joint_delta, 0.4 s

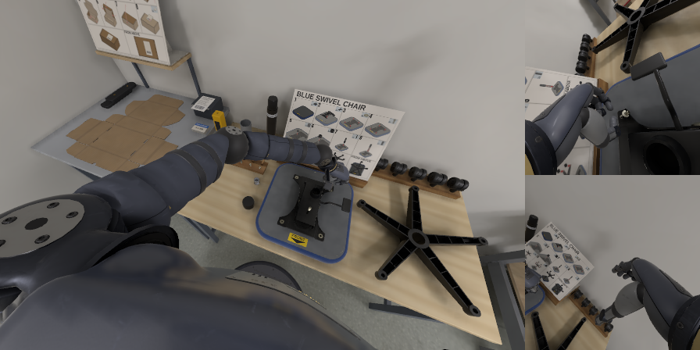R joints 62 86 -33 110 94 -61 5, 510 -386 534, 33 12 -94, 88 32 35, 94, tips 15 -8 124, 21 101 125, 4 101 125, -13 102 122, -27 99 105. L joints 67 1 -101 55 81 -31 -17, 576 -119 81, 10 4 -99, -33 94 0, 4, tips 17 -33 106, 18 -61 108, 6 -43 74, -10 -40 66, -21 -39 60. Torso joints 730. Base. Head 21 57. Camera 116 25 728, 51 20 -84, 36 -93 0

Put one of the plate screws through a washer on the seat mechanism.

R500500500500500500500501t500500500i500500500m500500500l500502499 L490495502485503505487501t501500500i500500500m500500500r500500500l500500500 B500500500 E499500
